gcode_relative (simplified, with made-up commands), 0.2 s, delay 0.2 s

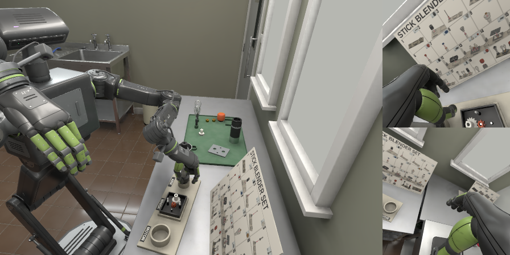R 392 -245 443, 0 0 -100, 100 0 0, 96, tips 15 -12 123, 21 106 124, 4 106 125, -13 107 122, -28 104 102. L 530 79 142, 3 -1 -100, -92 -39 -2, 15, tips 15 -25 124, 15 -69 126, 7 -42 73, -10 -42 65, -21 -40 59. Base. Camera 757 -478 721, -32 80 -51, 92 39 3

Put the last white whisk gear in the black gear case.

T1 G91 G1 X0.3 Y0.5 Z0.0
T2 G91 G1 X26.9 Y37.4 Z4.9 A0.1 B0.3 C4.0 S16.7
T2 M100 (middle) -0.9 -1.3 1.4
